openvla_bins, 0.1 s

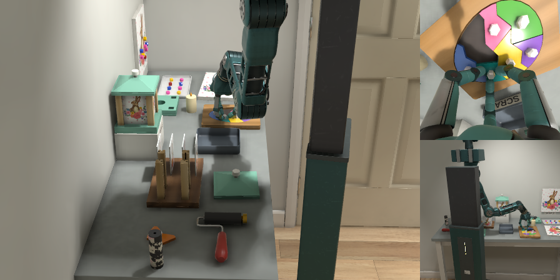R 51 -94 2124, 2 87 49, 47 43 -77, 25, tips 0 -20 152, 19 11 152, -18 11 152. Base. Camera 974, -1 -88 -48

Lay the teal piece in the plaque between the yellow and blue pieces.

128 125 127 128 128 128 44 128 128 128 128 128 128 128 128 128 128 128 128
